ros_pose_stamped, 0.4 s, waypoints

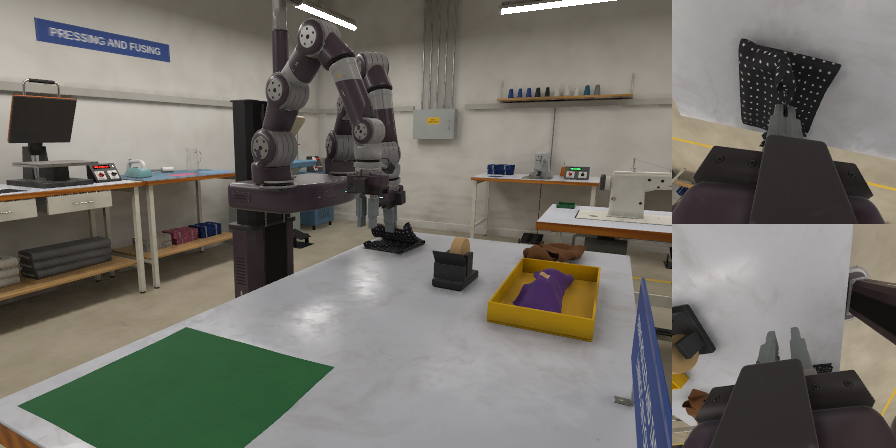R 372 -213 981, 0 0 -100, -100 0 0, 20. L 328 24 923, 0 17 -99, -6 -98 -17, 4. Base. Camera 909 -1235 1195, -52 84 -19, 85 52 0
right_pose: {position: {x: 0.3718, y: -0.2134, z: 0.9807}, orientation: {x: 0.709, y: -0.706, z: -0.001, w: 0.001}}
right_gripper: {position: 0.0205}
left_pose: {position: {x: 0.3276, y: 0.0241, z: 0.9230}, orientation: {x: -0.996, y: 0.028, z: 0.004, w: 0.083}}
left_gripper: {position: 0.0043}
base: {forward: 0.0000, left: 0.0000, turn_left: 0.000}

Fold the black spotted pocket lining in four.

right_pose: {position: {x: 0.3718, y: -0.2136, z: 0.9805}, orientation: {x: 0.709, y: -0.706, z: -0.001, w: 0.001}}
left_pose: {position: {x: 0.3271, y: 0.0132, z: 0.9117}, orientation: {x: -0.996, y: 0.028, z: 0.001, w: 0.085}}
left_gripper: {position: 0.0000}
base: {forward: 0.0000, left: 0.0001, turn_left: 0.000}
